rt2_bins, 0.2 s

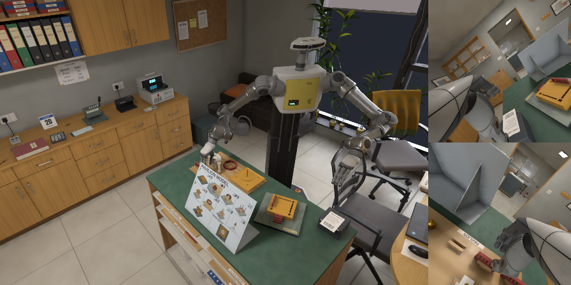R 318 -641 107, 2 -1 -100, 61 -79 2, 23, tips 15 31 134, 25 70 135, 7 71 135, -11 43 71. L 696 29 232, 28 -31 -91, -62 67 -42, 104, tips 9 10 133, 25 -112 135, 6 -113 135, -11 -113 131. Base. Camera 1665 -641 1183, -83 3 -56, 7 100 -5

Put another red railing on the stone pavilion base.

0 126 125 115 129 129 126 198 128 128 128 128 128 128 128 128 128 128 128 128 128 128 128 128 128 128 0 128 128 128 128 128 128 128 128 128 128 128 128 128 128 128
